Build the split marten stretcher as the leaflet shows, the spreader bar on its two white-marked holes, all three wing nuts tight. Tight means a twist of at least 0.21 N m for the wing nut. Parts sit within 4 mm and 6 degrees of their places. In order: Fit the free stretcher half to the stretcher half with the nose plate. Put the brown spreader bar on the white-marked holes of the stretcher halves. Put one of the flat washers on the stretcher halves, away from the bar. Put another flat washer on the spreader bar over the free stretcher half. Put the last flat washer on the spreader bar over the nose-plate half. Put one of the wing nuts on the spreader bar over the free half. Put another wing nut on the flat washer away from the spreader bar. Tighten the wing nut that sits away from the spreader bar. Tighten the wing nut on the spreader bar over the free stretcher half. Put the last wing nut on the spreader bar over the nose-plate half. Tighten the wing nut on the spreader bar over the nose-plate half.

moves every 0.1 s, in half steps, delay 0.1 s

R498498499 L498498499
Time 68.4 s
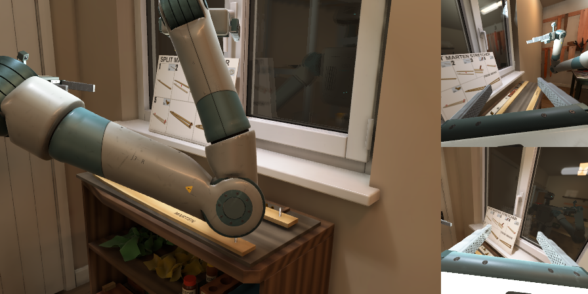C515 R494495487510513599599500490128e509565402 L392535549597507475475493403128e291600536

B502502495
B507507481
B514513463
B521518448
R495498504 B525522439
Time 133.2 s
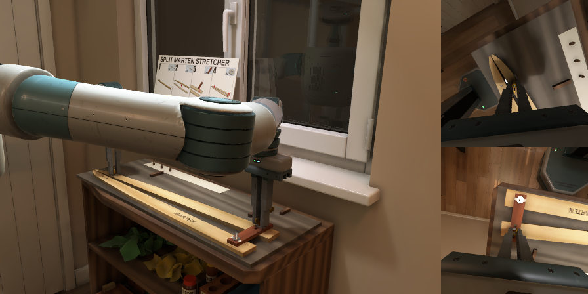C515 R528604462500600500432500573012e501531381 L412606557500600500592500540012e339552598

R498500499500648500500 L498498499500650500500
R498500499501648502500e501502504 L498498501500650500500
R498500499501648502500 L498498501500650500500
R498500499501650502500 L498498501500648500500
R498500499500650500500 L498498499500648500500
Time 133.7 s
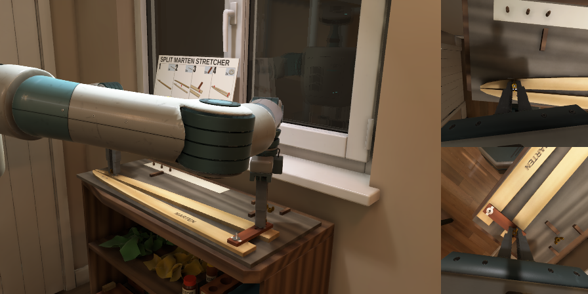C515 R528604462500600500527500596012e501531381 L412606557500600500581500441012e339547600

R498500499500650500500 L498498499500650500500
R498500499500650500500e501500504 L498498499500650500500e502476506
R498500499500650500500 L498498499500650500500
R498500499500650500500 L498498499500650500500
R498500499500648500500 L498498501500650500500
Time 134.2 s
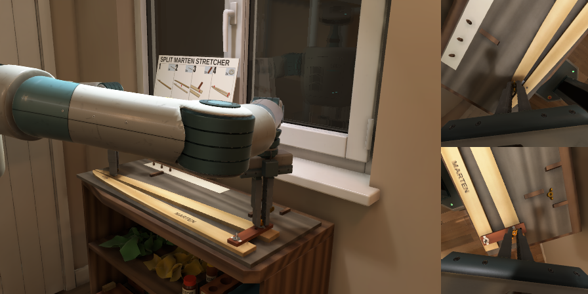C515 R528604462500600500597500524012e501532381 L412606557500600500490500401012e339543601

R498500499500648500500 L498498501500650500500
R498500499500648500500 L498498501500650500500
R498500499500650500500e501500504 L498498501500648500500e501478504
R498500499500650500500 L498498501500648500500
R498500499500650500500 L496498499500650500500
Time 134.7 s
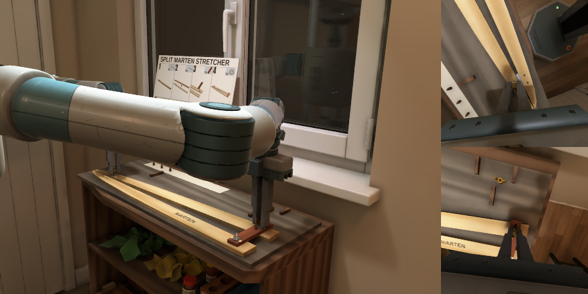C515 R528604462500600500570500429012e501533381 L412606557500600500409500459012e339539601

R498500499500650500500 L496498499500650500500
R498500499500650500500 L496498499500650500500
R498500499500648500500 L498498501500650500500
R498500499500648500500e502502506 L498498501500650500500
R498500499500648500500 L498498501500650500500
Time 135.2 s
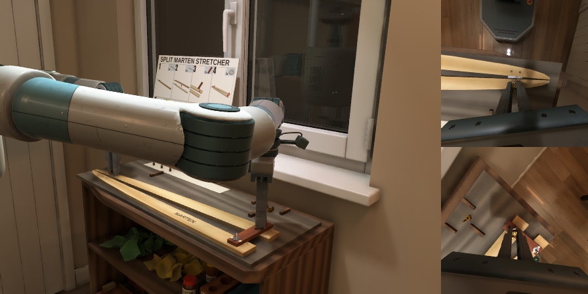C515 R528604462500600500474500404012e501533381 L412606557500600500419500558012e339536602

R498500499500650500500 L498498501500650500500e504480501
R498500499500650500500 L498498501500648500500
R498500501500642500500 L498498501500642500500
R498500501498604501500 L498498499500602500500
R498500501500558500527 L498498499500558500527
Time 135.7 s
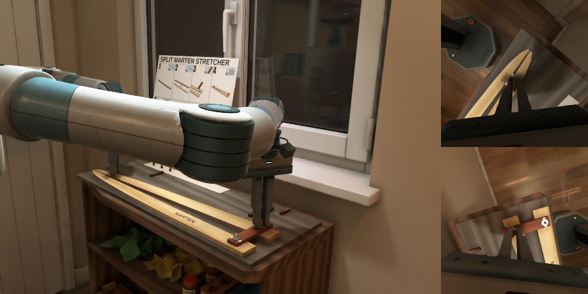C515 R528604462500600501404500473012e501533381 L412606557500600500508500600012e340533602

hold
hold
hold
R496496499500492500500 L496498501500494500500
R496496499500454500500 L496498501500454500500
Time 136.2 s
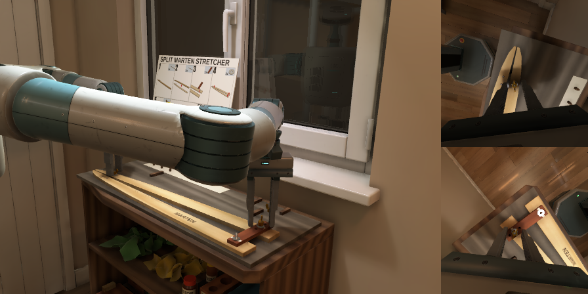C515 R528605462500600500400500498039e501534381 L412606557500600500533500594039e340532602

R498496499500408500500 L496500501500410500500
R498496501500374500500e502496506 L498500499500374500500
R498496501499358498500 L498498499500360500500
R496496501499354498500 L498498499500354500500
R496498501499352498500 L496500501500352500500
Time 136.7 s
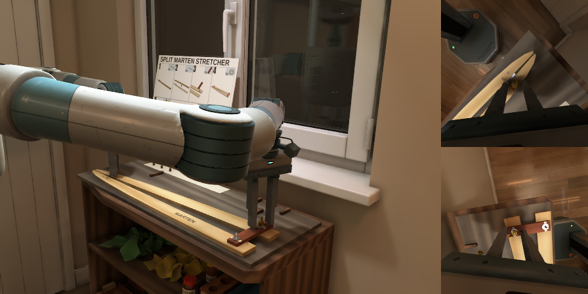C515 R528604462500600500418500443039e501533381 L412606557500600500476500597039e340534602

R498498499500350500500 L498500501500352500500e498512501
R498496501500350500500e504494507 L498498501500352500500
R498496499500350500500 L498498499500352500500
R498496499500350500500 L498498499502352499500
R496496499500350500500 L498498499502352499500
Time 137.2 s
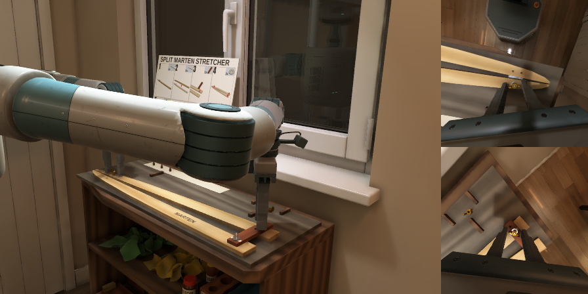C515 R528604462500600500508500400039e501533381 L412606557500600500404500529039e339537602

R498496501500352500500 L498500499500352500500
R498496501500352500500 L498500501499352498500
R498498501500352500500e501496504 L496498501499352498500
R496498499500350500500 L496498501500352500500
R496498499500350500500 L498498499500352500500
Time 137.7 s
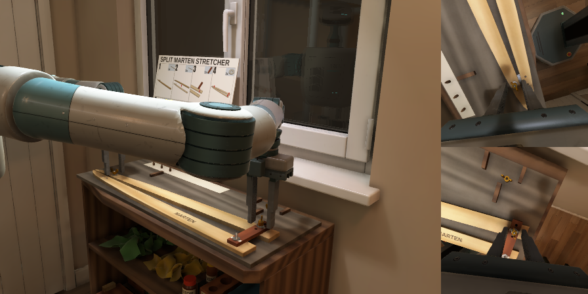C515 R528604462500600500590500456039e501532381 L412606557500600500426500432039e339541601

R498498499500350500500 L498500499500352500500
R498498501500350500500 L498500499500352500500
R498496501500350500500 L498498501500352500500e499514498
R496496501500350500500e501496502 L498498501500352500500
R498496499500352500500 L496498501502352499500
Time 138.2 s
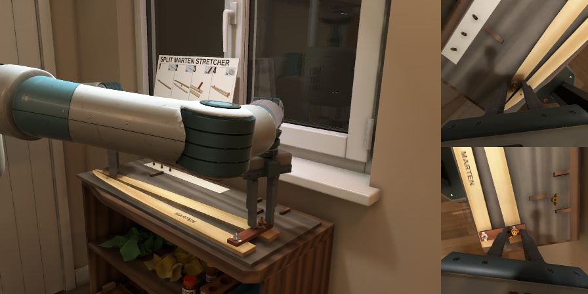C515 R528604462500600500583500556039e501532381 L412606557500600500520500402039e339545600

R498496499500352500500 L496498499502352499500
R498498499500352500500 L498500499500352500500
R498498501500350500500 L498500499500352500500
R498496501500350500500 L498498501500352500500
R498496501500350500500e504492507 L498498501500352500500
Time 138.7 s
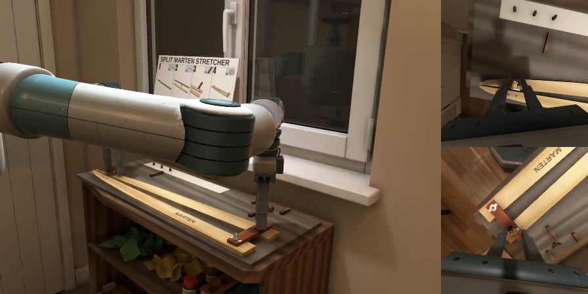C515 R528604462500600500493500600039e501531381 L412606557500600500595500468039e339548599

R496496499500350500500 L498498499500352500500e503524495
R498496499499358498500 L498500499500360500500
R498496501499398498500 L498498499500398500500
R498498499500442500500
hold
